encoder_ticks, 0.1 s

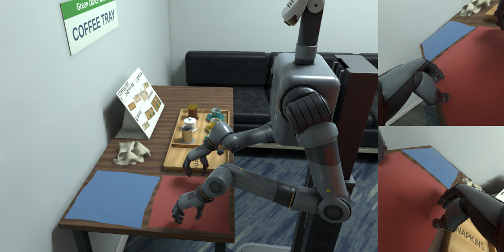R joints -9 13 -49 115 -22 -71 45, 411 -22 49, -1 4 -100, 100 8 0, 40, tips 17 19 123, 26 75 125, 6 75 125, -15 75 121. L joints -27 13 -19 126 -2 -60 17, 403 214 36, 0 -6 -100, -100 2 0, 40, tips 16 -19 123, 26 -75 125, 6 -75 124, -15 -76 121. Torso joints 732. Base. Camera 260 1018 868, 15 -86 -49, -99 -16 -2
1942,2191,1495,3360,1797,1235,2565,40,17,19,123,26,75,125,6,75,125,-15,75,121,1738,2199,1833,3484,2023,1362,2242,40,16,-19,123,26,-75,125,6,-75,124,-15,-76,121,732,0,0,2048

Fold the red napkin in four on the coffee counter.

1937,2192,1493,3331,1789,1268,2579,40,17,19,124,26,76,125,6,75,125,-15,75,121,1737,2197,1831,3473,2019,1374,2243,40,16,-19,123,26,-75,125,6,-75,124,-16,-75,121,732,0,0,2048
